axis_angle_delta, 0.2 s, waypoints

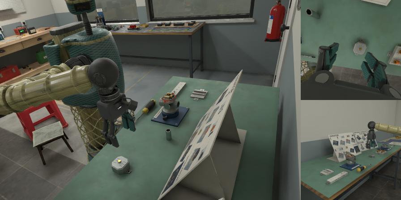R 654 -579 131, 0 1 -100, -14 -99 -1, 76. Camera 1047 -978 574, -46 73 -51, 88 46 -13

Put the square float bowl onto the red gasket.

position: -0.4 -3.3 -2.5; rotation: -0.21 0.50 -0.84 0.8
